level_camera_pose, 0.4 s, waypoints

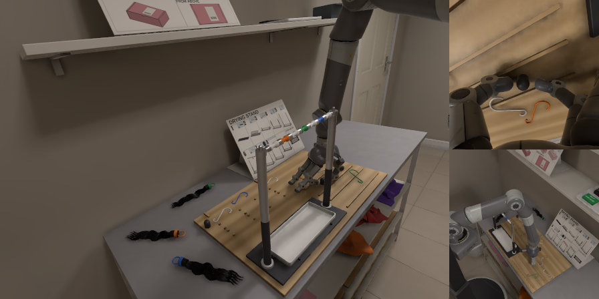R 338 568 816, 0 100 0, -98 0 -20, 36, tips 0 -31 158, 30 124 157, 0 29 160, -30 122 159. Base. Camera 588, -5 42 91, 99 12 0
R585642454500600500402500480036t500500500i500500500m500500500r500500500 B500500500

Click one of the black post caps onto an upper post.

R585642454500600500402500480013t500512500m500488500r500503498
